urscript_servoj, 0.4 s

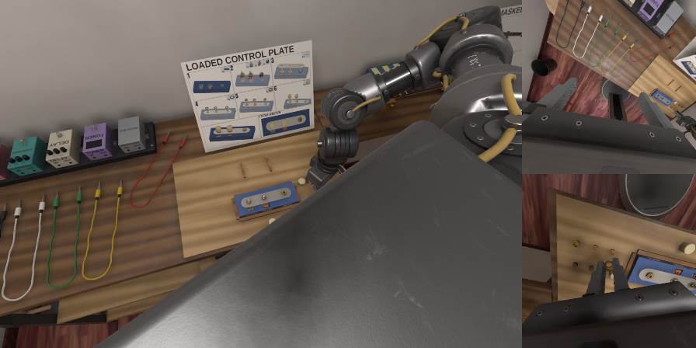R joints 66 65 -110 129 -61 -33 -41, 280 -380 83, 0 0 -100, -13 99 0, 14. L joints 133 20 -130 82 -74 43 143, 576 261 500, 0 0 -100, 0 -100 0, 110. Torso joints 919. Head -36 60. Camera 104 -39 747, 40 -29 -87, -58 -81 0
servoj([1.1475, 1.1374, -1.9173, 2.2470, -1.0656, -0.5801, -0.7143]) # right
rq_move(222) # right
servoj([2.3294, 0.3508, -2.2770, 1.4280, -1.2995, 0.7484, 2.4943]) # left
rq_move(0) # left
set_torso([0.919])
set_head([-0.6213, 1.0509])

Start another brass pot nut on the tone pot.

servoj([1.1739, 1.0011, -1.9060, 2.2466, -1.1475, -0.5764, -1.1599]) # right
rq_move(233) # right
servoj([2.3296, 0.3495, -2.2785, 1.4246, -1.3002, 0.7509, 2.4914]) # left
